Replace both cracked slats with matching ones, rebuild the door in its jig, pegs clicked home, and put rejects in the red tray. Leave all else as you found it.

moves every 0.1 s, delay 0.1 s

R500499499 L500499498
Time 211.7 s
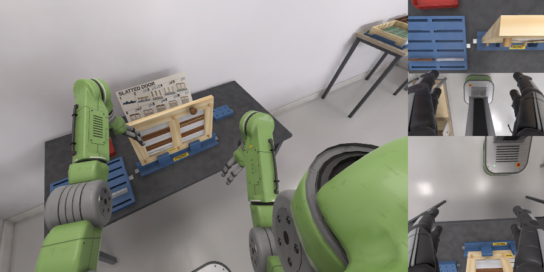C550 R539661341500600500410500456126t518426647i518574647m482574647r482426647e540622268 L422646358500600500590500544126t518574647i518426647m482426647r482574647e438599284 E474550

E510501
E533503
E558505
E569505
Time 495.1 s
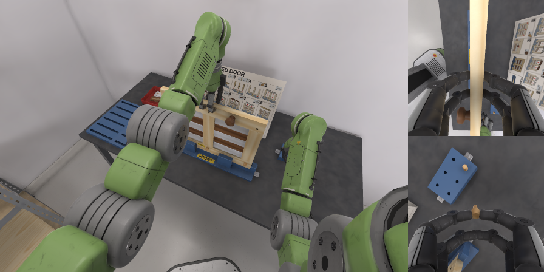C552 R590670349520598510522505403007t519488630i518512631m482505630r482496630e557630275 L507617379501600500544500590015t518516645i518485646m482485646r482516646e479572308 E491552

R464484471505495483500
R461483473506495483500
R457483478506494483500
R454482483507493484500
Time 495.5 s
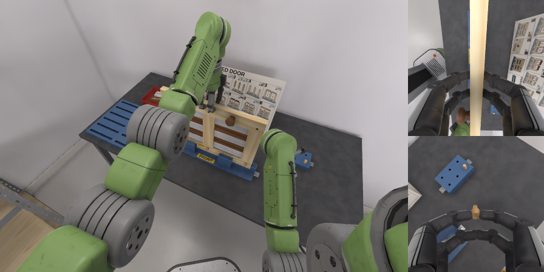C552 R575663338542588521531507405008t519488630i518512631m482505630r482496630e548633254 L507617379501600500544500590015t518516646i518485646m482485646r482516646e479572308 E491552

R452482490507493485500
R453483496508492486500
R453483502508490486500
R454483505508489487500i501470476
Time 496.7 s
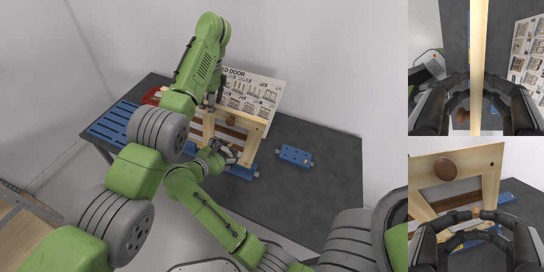C552 R520639347559540570574509433008t519488630i518512631m482505630r482496630e542633254 L507617379501600500544500590015t518516646i518485646m482485646r482516646e479572308 E491552

R460484516509486489500i501470475
R461484518508486489500
R468485523508487490500
R477488528507489492500
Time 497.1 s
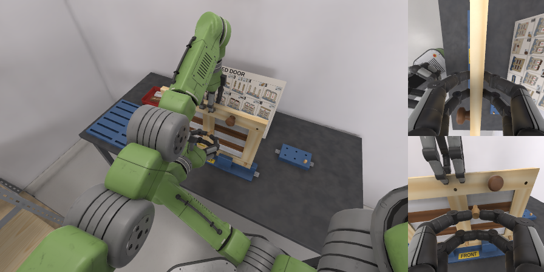C552 R504632355549522584586502449008t519488630i518512631m482505630r482496630e535633258 L507617379501600500544500590015t518516646i518485646m482485646r482516646e479572308 E491552

R491493529504493495500
R504497526
R509499521
R508499516
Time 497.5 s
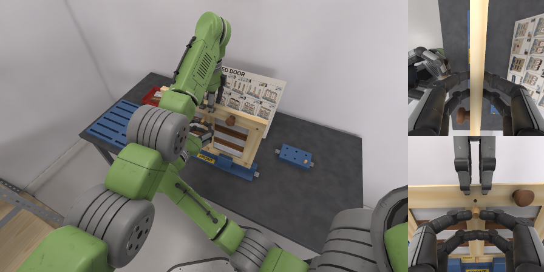C552 R501629367544514589590499455008t519488630i518512631m482505630r482496630e532633262 L507617379501600500544500590015t518516646i518485646m482485646r482516646e479572308 E491552

R505500509
R502500502
hold
hold
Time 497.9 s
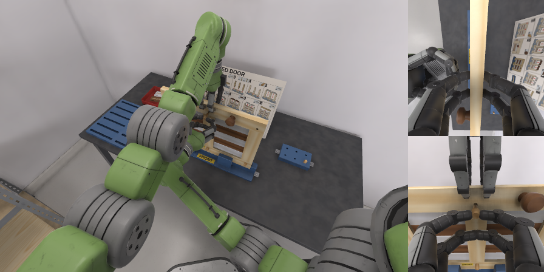C552 R502629370544515589590500456008t519488630i518512631m482505630r482496630e532633264 L507617379501600500544500590015t518516646i518485646m482485646r482516646e479572308 E491552

R500499499
hold
Ri501470475
R500500499i501470475
Ri501470475
Ri501470475
Ri501470475
Ri501470475
R500499500501499500500i501470475 Li500541472r500455468
R501499502i501470475
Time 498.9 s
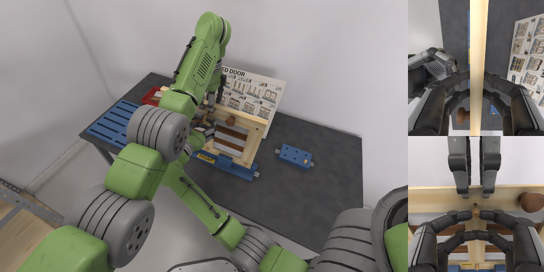C552 R503629370543514589590500456008t519488630i518512631m482505630r482496630e532633264 L507617379501600500544500590015t518516646i518485646m482485646r482516646e479572308 E491552

R502500504i501470475
R503500508i502470475
R504500510i502470475
R504499509i502470475
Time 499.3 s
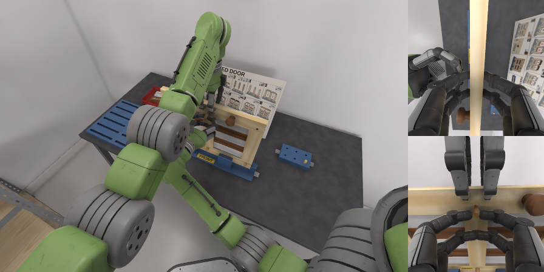C552 R504630373543514589590500457008t519488630i518512631m482505630r482496630e532633264 L507617379500600500544500590015t518516646i518485646m482485646r482516646e479572308 E491552

R504499509i502470475
R504499509i502470475
R505500509t499518488i502470476
R505500509i502470476
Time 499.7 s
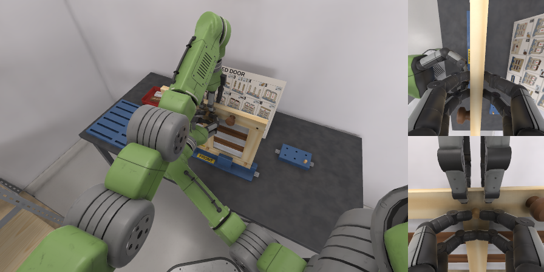C552 R505629376543513589590500457008t519488630i518512630m482505630r482496630e532633266 L507617379501600501544499590015t518516646i518486646m482486646r482516646e479572308 E491552

R504500507i502471476
Rt501519487i500471479
R502500503
R500499500 Li500542471m500543470r500455470
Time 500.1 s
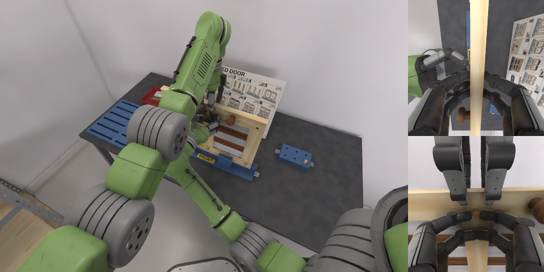C552 R506630378543513589590500457008t519488630i518512629m482505630r482496630e532633266 L507617379501600501544499590015t518517646i518486646m482486646r482517646e479572308 E491552

R499499497
R498499495
R498499495
Rt498520486i500471478
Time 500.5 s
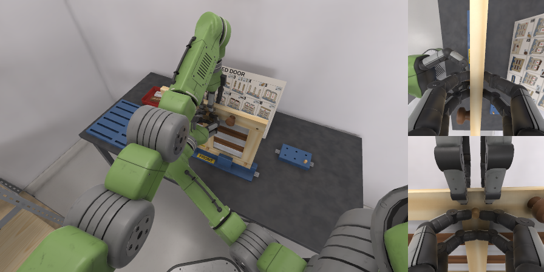C552 R505630376543514589590500457008t520488630i518512630m482505630r482496630e532633266 L507617379501600500544499590015t518516646i518485646m482486646r482516646e479572308 E491552

hold
R499499498
Rt501519485i501471476
hold
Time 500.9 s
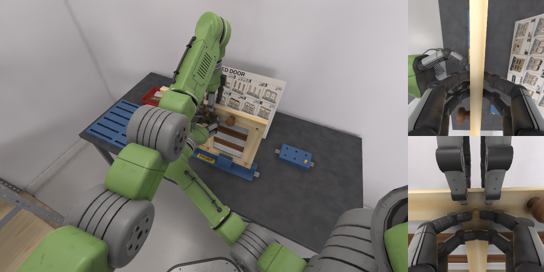C552 R505629376543514589590500457008t517488631i518512631m482505630r482496630e532633266 L507617379501600500544500590015t518516646i518485646m482485646r482516646e479572308 E491552

Rt501510494i500483490m500484490r500516490
Rt499501499i500499500m500499500r500501500
Rt498499500i500501500m500501500r500499500
Rt499498500
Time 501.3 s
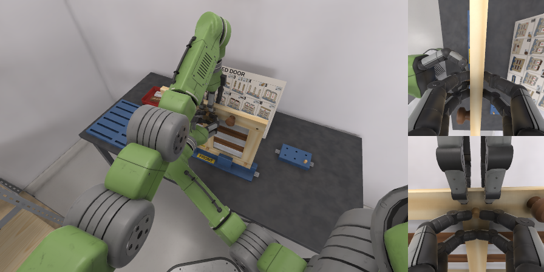C552 R505630376543514589590500457009t518487631i518513631m482506631r482495631e532633266 L507617379501600500544500590015t518516646i518485646m482486646r482516646e479572308 E491552

Rt500498500i500502500m500501499r500499499
Rt500497499i500502499m500502499r500498499
Rt500492500i500508499m500511500r500488500
Rt500493500m500512500r500487500
Rt500497500i500504500
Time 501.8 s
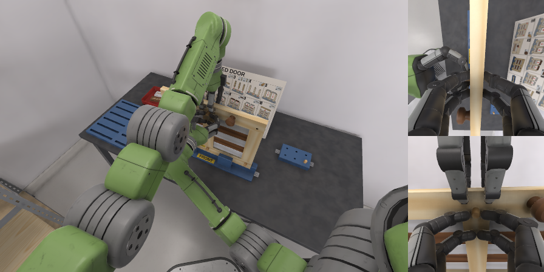C552 R505630376543514589590500457017t518483631i518516631m482510630r482491630e532633266 L507617379501600500544500590015t518516646i518485646m482486646r482516646e479572308 E491552

hold
hold
hold
Rt501500500
hold
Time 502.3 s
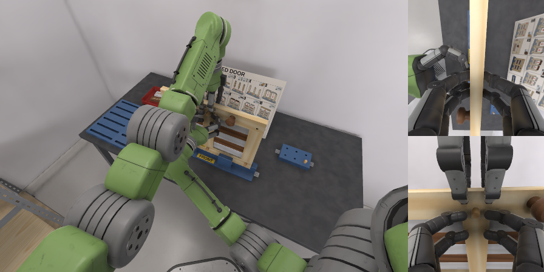C552 R505630376543514589590500457025t518480631i518520631m482520630r482480630e532633266 L507617379501600500544500590015t518516646i518485646m482486646r482516646e479572308 E491552

hold
R496499491
R492500481
R492501469500502501500
R497503462498504503500
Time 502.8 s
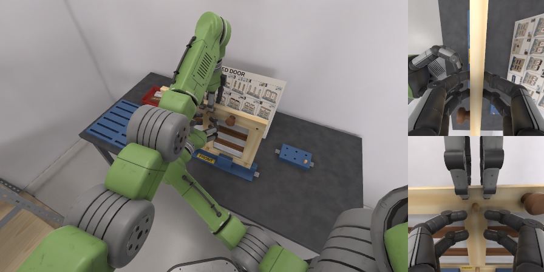C552 R503630371543514589590500457025t519480631i518520631m482520630r482480630e532634264 L507617379501600500544500590015t518516646i518485646m482486646r482516646e479572308 E491552

R513509463496508506500
R530514468493512509500
R540516472492514511500
R543516474492514511500
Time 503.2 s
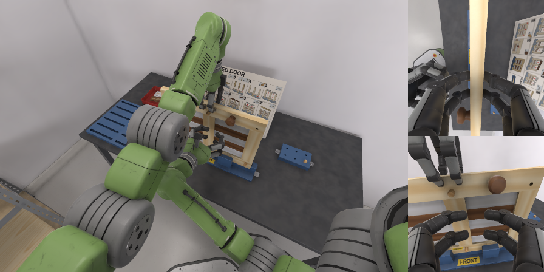C552 R511634356551525582584506446025t519480631i518520631m482520630r482480630e537634258 L507617379501600500544500590015t518516646i518485646m482486646r482516646e479572308 E491552

R543516474492514511500
R543516474491514511500
R543516474491515511500
R544517476491515510500
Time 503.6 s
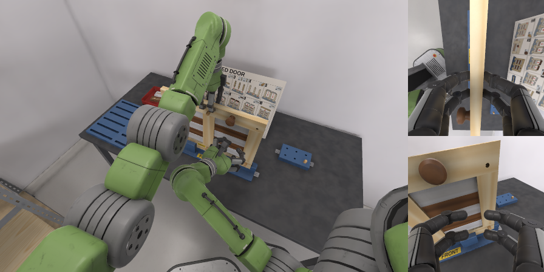C552 R529642345560543568571511430025t519480631i518520631m482520630r482480630e545634252 L507617379501600500544500590015t518516646i518485646m482486646r482516646e479572308 E491552

R544517478492514511500
R544517480492513511500
R544517483492513512500
R545517487491513512500
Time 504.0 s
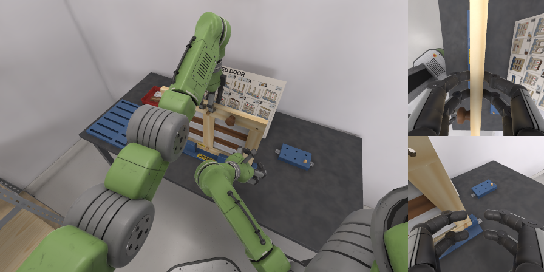C552 R548650336562560550555512417025t519480631i518520631m482520630r482480630e551633245 L507617379501600500544500590015t518516646i518485646m482486646r482516646e479572308 E491552

R546517492492512513500
R546518497492511513500
R546519504493510514500
R546519511493508515500
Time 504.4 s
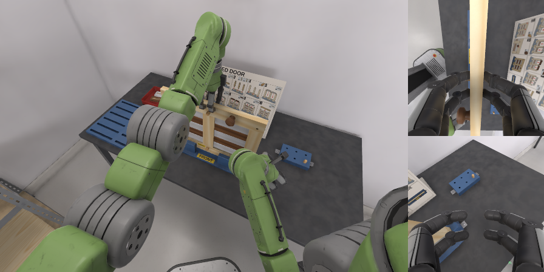C552 R567659334556577531538510408025t519480631i518520631m482520630r482480630e550633242 L507617379501600500544500590015t518516646i518485646m482486646r482516646e479572308 E491552

R545517518493507516500
R542516522494506516500
R540515524494505516500
R539514525494505516500
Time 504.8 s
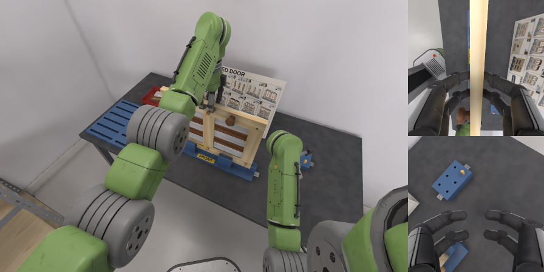C552 R585667341538591518526508404025t519480631i518520631m482520630r482480630e549634255 L507617379501600500544500590015t518516646i518485646m482486646r482516646e479572308 E491552

R537513525495505517500
R535513525495504517500
R534512526495504517500
R534512526495504517500
